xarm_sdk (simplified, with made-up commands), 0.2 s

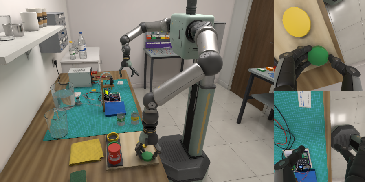R 441 -333 138, 0 0 -100, -100 1 0, 80, tips 0 -50 145, 23 102 129, 0 48 146, -23 102 130. L 434 534 28, 1 0 -100, -87 48 -1, 51, tips 0 31 143, 23 -28 145, 0 -38 147, -23 -30 146. Base. Camera 613 1211 710, -15 -89 -42, -99 17 1
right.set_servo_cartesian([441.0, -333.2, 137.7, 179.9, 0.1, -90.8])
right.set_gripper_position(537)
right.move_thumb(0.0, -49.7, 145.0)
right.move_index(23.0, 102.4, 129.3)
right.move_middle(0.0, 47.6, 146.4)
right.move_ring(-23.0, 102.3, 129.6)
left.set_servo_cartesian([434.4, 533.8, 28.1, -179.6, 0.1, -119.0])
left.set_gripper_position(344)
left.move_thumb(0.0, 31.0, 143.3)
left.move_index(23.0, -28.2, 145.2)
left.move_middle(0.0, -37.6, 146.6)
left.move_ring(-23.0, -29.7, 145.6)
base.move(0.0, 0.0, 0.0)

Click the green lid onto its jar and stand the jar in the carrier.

right.set_servo_cartesian([441.1, -333.2, 137.7, 179.9, 0.2, -90.7])
right.set_gripper_position(539)
right.move_thumb(0.0, -49.8, 145.1)
right.move_middle(0.0, 48.0, 146.4)
right.move_ring(-23.0, 102.3, 129.8)
left.set_servo_cartesian([435.1, 532.1, 36.1, -179.6, 0.1, -119.0])
left.set_gripper_position(242)
left.move_thumb(0.0, -11.4, 122.7)
left.move_index(23.0, -6.4, 139.2)
left.move_middle(0.0, -1.6, 136.7)
left.move_ring(-23.0, -5.8, 138.7)
base.move(0.0, 0.1, 0.0)
